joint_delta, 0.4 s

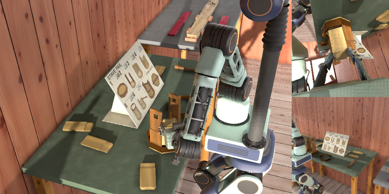R joints -78 31 2 120 -37 88 161, 235 191 976, 46 -78 -43, 86 51 -1, 57. Torso joints 321. Base. Camera -91 1204 1856, 32 -76 -57, -93 -37 -3

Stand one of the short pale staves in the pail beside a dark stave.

R500521498501498483512491
